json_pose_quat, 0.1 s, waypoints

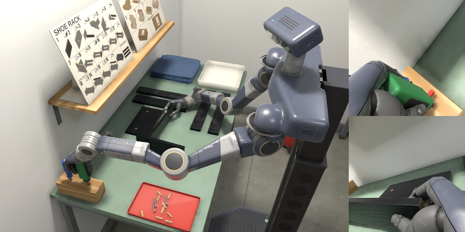R 577 -268 38, 10 92 -37, 98 -2 21, 7, tips 28 37 122, 19 60 124, 8 58 126, -13 55 122, -26 55 109. L 732 331 162, -3 5 -100, -94 33 5, 31, tips 30 -26 123, 17 -75 125, 3 -71 125, -13 -67 121, -28 -69 109. Base. Camera 130 1003 1093, 24 -75 -62, -95 -31 0
{"right": {"position": [0.577, -0.268, 0.038], "rotation": [0.325, -0.550, -0.620, -0.456], "gripper": 0.007, "thumb": [0.028, 0.037, 0.122], "index": [0.019, 0.060, 0.124], "middle": [0.008, 0.058, 0.126], "ring": [-0.013, 0.055, 0.122], "little": [-0.026, 0.055, 0.109]}, "left": {"position": [0.732, 0.331, 0.162], "rotation": [0.001, -0.580, 0.814, 0.030], "gripper": 0.031, "thumb": [0.030, -0.026, 0.123], "index": [0.017, -0.075, 0.125], "middle": [0.003, -0.071, 0.125], "ring": [-0.013, -0.067, 0.121], "little": [-0.028, -0.069, 0.109]}, "base": [0.000, 0.000, 0.000]}

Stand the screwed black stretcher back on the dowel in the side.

{"right": {"position": [0.577, -0.268, 0.035], "rotation": [0.330, -0.553, -0.617, -0.453], "gripper": 0.000, "thumb": [0.023, 0.079, 0.096], "index": [0.020, 0.036, 0.112], "middle": [0.005, 0.041, 0.117], "ring": [-0.012, 0.048, 0.118], "little": [-0.029, 0.056, 0.110]}, "left": {"position": [0.733, 0.331, 0.163], "rotation": [-0.002, -0.577, 0.817, 0.026], "gripper": 0.028, "thumb": [0.031, -0.025, 0.123], "little": [-0.028, -0.070, 0.109]}}
